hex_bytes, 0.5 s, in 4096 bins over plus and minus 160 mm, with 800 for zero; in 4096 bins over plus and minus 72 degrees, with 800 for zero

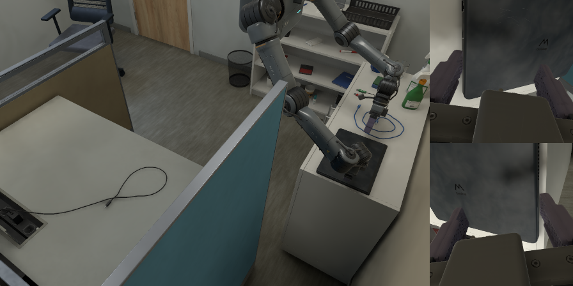R 576 1075 898, 25 88 40, -47 47 -75, 94. L 730 1076 1149, -26 88 -40, -48 -47 -74, 94. Base. Camera 1953, -1 71 70, 100 1 0

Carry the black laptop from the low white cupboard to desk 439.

7FF82D8598008008000007FE7D285D800800800000800800800
